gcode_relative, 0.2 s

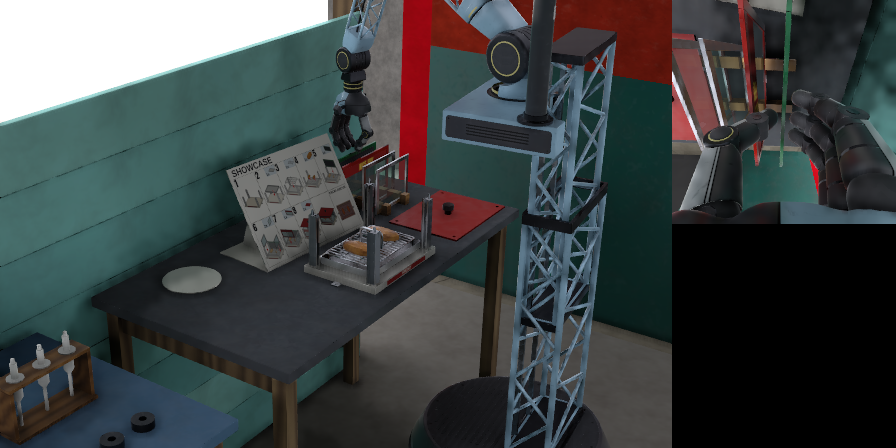R 656 -187 185, 0 0 -100, 99 -11 0, 15, tips 0 -20 176, 30 18 178, 0 18 178, -30 18 178. Base. Camera -816 2552 1275, 45 -80 -40, -87 -49 0

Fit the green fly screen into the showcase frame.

G91 G1 X0.3 Y-0.6 Z-16.6 A0.2 B0.0 C0.0 S14.8
